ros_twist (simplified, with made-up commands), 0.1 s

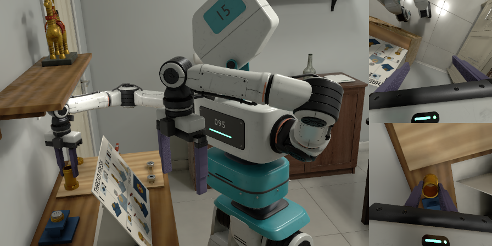R 472 -506 136, 0 0 -100, -60 80 0, 42. L 411 159 359, 0 0 -100, 0 100 0, 128. Base. Camera 892 840 810, -55 -76 -35, -80 60 -6

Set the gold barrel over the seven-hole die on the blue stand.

right_twist: {linear: {x: 0.151, y: 0.190, z: 0.031}, angular: {x: 0.00, y: 0.02, z: 1.24}}
right_gripper: {position: 0.032}
left_twist: {linear: {x: 0.000, y: 0.000, z: 0.000}, angular: {x: 0.00, y: 0.00, z: 0.00}}
left_gripper: {position: 0.128}
cmd_vel: {linear: {x: 0.000, y: 0.000}, angular: {z: 0.00}}
